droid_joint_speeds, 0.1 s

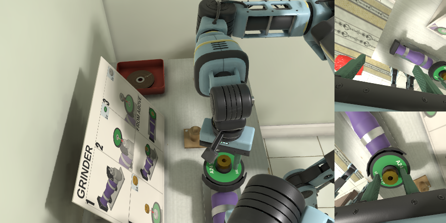R joints 128 14 -88 96 -84 93 -156, 476 -5 135, 0 0 -100, 85 -53 0, 46. L joints 142 44 -88 88 104 -106 46, 545 273 256, 0 0 -100, 0 -100 0, 110. Torso joints 334. Base. Camera 668 417 840, -10 -66 -75, -97 23 -7

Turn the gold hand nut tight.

[0.03, -0.04, -0.03, 0.00, -0.02, 0.04, 0.00, 0.95, 0.00, 0.01, 0.00, 0.01, 0.00, 0.00, 0.00, 0.00, 0.000, 0.000, 0.000, 0.00]
